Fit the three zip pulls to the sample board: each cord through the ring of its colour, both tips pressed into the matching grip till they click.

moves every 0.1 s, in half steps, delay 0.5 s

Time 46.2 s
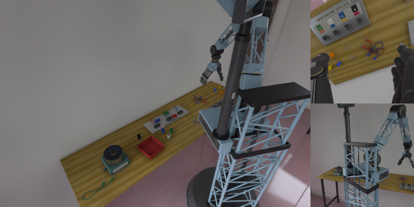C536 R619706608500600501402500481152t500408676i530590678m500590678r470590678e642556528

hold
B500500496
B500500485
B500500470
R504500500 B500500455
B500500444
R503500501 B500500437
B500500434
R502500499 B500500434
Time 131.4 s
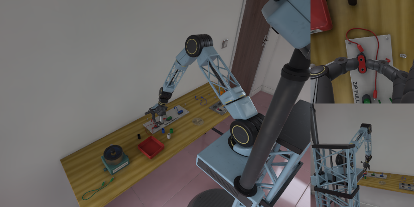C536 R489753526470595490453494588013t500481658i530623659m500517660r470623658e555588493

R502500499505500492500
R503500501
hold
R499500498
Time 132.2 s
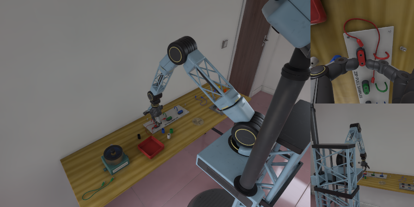C536 R489752526496600506453493588013t500481658i530624657m500517660r470625657e532586472

R476498485520438487500
R476498485521436484500
R480498487517452486500
R490500495511472491500
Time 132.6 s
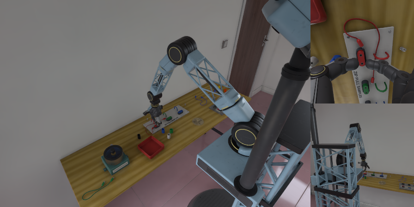C536 R489752526497600507451493587013t500481658i530624657m500517660r470625657e531587471

R497500499
hold
hold
hold
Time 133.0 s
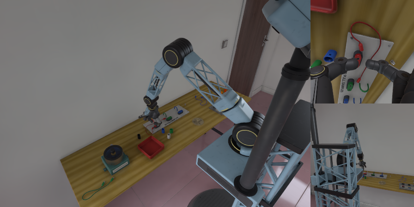C536 R485751523500598519421489560014t500480658i530624657m500517660r470625657e524586462

R501508497509500496500e475512469
R501518494522500493500e444526432
R497522492525500491500e427538409
R498520494527500490500e423548400
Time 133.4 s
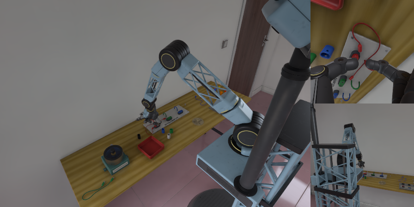C536 R483751523502597523413490549014t500480658i530624657m500517660r470625657e521587457

R500520496527500490500e426556393
R498520494527500490500e428566389
R498520494527500490500e433574389
R498524497523500492500e442578399
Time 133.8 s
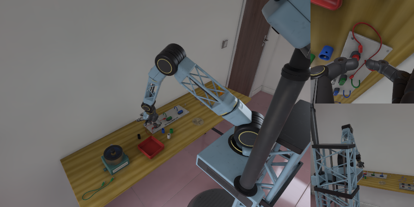C536 R483754522505595532413488548014t500480658i530624657m500517660r470625657e516589451

R498526497517500494500
R499524498511500495500
R500516500
R500510500
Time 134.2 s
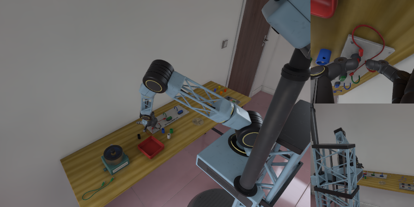C536 R483758521511587548412486546014t500480658i530624657m500517660r470625657e501600431

hold
hold
hold
hold
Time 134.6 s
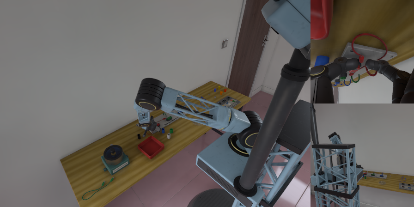C536 R483763521515581557412485544014t500480658i530624657m500517660r470625657e492614416

hold
Rt500504500m500496500
Rt500505500m500495500
hold
Rt500504500m500495500
Rt500504500m500495500
Rt500499500m500499500
Rt500500499i500497503m500497498r500497502
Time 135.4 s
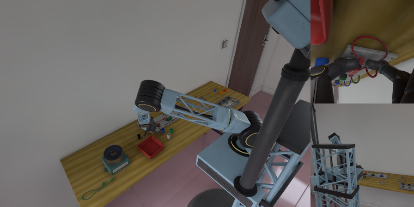C536 R483764521515581557412484544013t500481658i530624657m500517660r470625657e491615415

Ri500495505r500495504
Rt500503499i500494505m500496498r500493506
Rt500503499i500495504r500493506
Rr500492506
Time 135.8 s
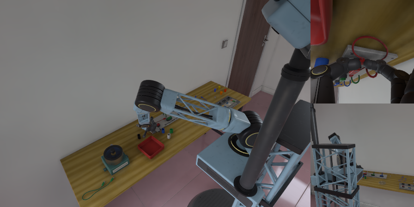C536 R483764521514581557412484544005t500485658i530624657m500513661r470625657e491615415

Ri500501499r500495504
hold
Rr500497502
R500496500i500503498r500499501
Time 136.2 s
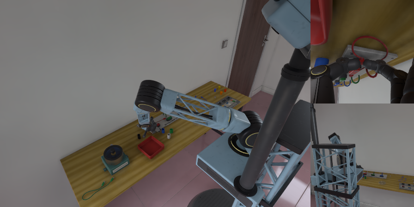C536 R483764521514581557412484544005t500484658i530619662m500512660r470620660e491615415

R500490500
R503482501
R503472501r500502498
R500470500
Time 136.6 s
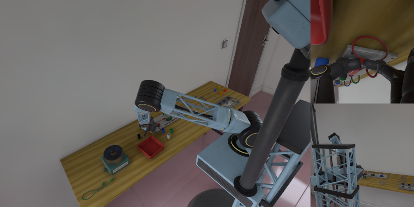C536 R483764521515581557412484544004t500484658i530614666m500512660r470614666e491615415

R500476500
R500488500r500498501
R500494500r500496503
hold
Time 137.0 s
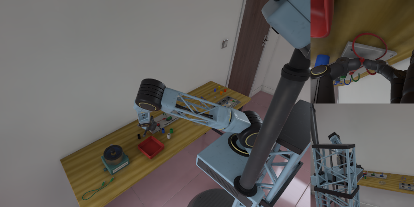C536 R483761521514581557412484544004t500484658i530616664m500512660r470613667e492614415

hold
R501500502498500501500
R502498503492504513500t500504498m500494497
R505496504486506523500t500506497i500497502m500491495r500497502
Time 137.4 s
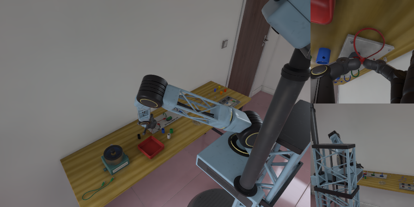C536 R483757521514581557412484544004t500484658i530616664m500512660r470614666e494609415

R507494503484506527500t500507496i500495504m500489494r500495503
R504494502483508525500t500508495i500494504m500486492r500494504
R502494503484508523500t500510494i500493505m500484491r500494504
R505494504484506523500t500511493m500483489r500494503
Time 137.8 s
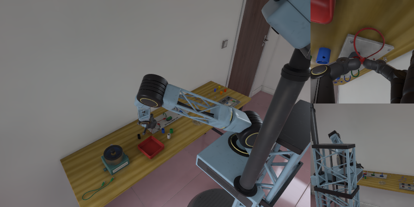C536 R483757521514581556412484545004t500484658i530616664m500512660r470611668e494609415

R506494501482506524500t500512492i500495503m500481488r500497502
R504494502484508523500t500513491i500498501m500479486r500498501
R502494503484508520500t500514491i500499501r500497501
R503496501485506517500t500513492i500497502m500480487r500498501
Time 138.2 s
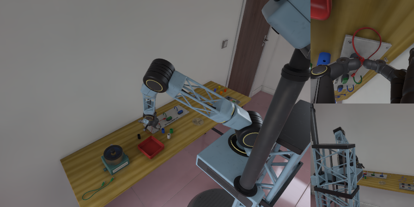C536 R483756522501588547419473552004t500485658i530611668m500512660r470606671e502598429

R504496502485504517500i500497502r500498501
R502496503485504517500t500514491i500499500m500479486r500497501
R502496503485506517500r500498501
R503496501485506517500i500500499r500498501
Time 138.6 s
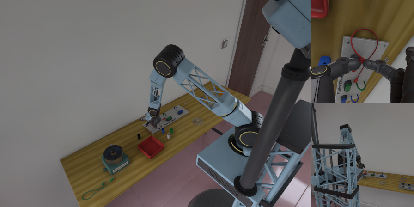C536 R484755522489592537426467559004t500485658i530606671m500512660r470602674e513589446

R503496501485506517500i500497502r500498501
R504498502485506517500i500495503
R504498502485504517500
R503498501484504515500i500498501
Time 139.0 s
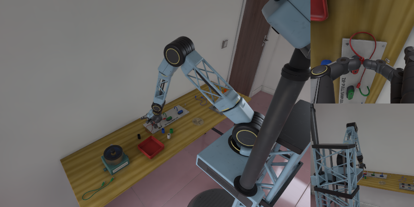C536 R484754522479594528433465565004t500485658i530604673m500512660r470598675e527584463

R503496501484504515500
R504496502484506515500
R504496502484506515500
R503498501484504515500
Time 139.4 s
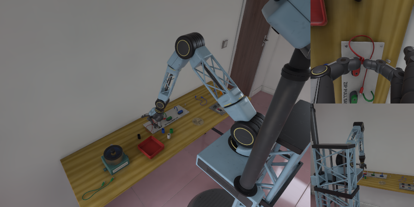C536 R484753522469593520440465572004t500485658i530601674m500512660r470596676e542583478

R503498501484504515500
R504498502484506515500
R506498501482506516500
R503498501480504517500
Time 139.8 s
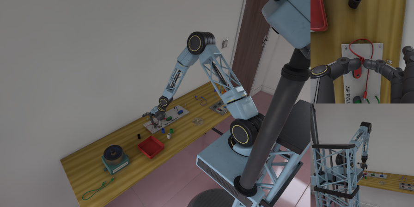C536 R485752523460591512447467578004t500485658i530600675m500512660r470596676e559585493

R504496502479504519500e612568559
R504496502479506519500
R501494502477506520500t500512493i500499500m500481489r500499500
R505496504477506520500t500511493m500483490
